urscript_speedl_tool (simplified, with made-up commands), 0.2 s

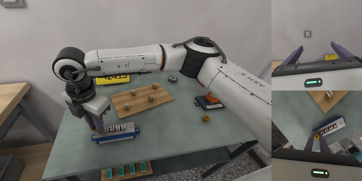R -140 387 232, 0 100 0, 90 0 -44, 25. L -386 -9 212, -2 7 100, 97 -22 3, 128. Base. Head -20 41. Camera 453, 0 66 75, 100 0 0

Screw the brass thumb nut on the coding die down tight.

right: speedl(in_tool([0.000, 0.000, 0.000, 0.00, 0.00, 0.00]), a=5)
right: rq_move(180)
left: speedl(in_tool([0.000, 0.000, 0.000, 0.00, 0.00, 0.00]), a=5)
left: rq_move(0)
set_base([0.000, 0.000, 0.00])
set_head([0.00, 0.00])
